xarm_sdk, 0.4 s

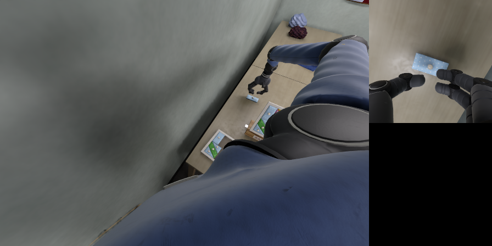R 542 -988 63, 0 1 -100, 73 68 0, 20, tips 0 -22 159, 15 21 160, -15 20 160. Base. Head -30 58. Camera 115 -47 929, 46 -26 -85, -50 -87 0
arm.set_servo_cartesian([542.2, -988.3, 62.7, 179.9, -0.4, 133.0])
arm.set_gripper_position(113)
arm.move_thumb(0.0, -22.2, 158.9)
arm.move_index(15.2, 20.6, 160.3)
arm.move_middle(-15.2, 20.5, 160.2)
base.move(0.0, 0.0, 0.0)
head.move(-30.0, 57.8)

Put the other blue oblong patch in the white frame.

arm.set_servo_cartesian([539.2, -987.6, 63.2, 180.0, -0.5, 125.8])
arm.set_gripper_position(115)
arm.move_thumb(0.0, -22.1, 159.0)
arm.move_index(15.2, 20.4, 160.4)
arm.move_middle(-15.2, 19.9, 160.4)
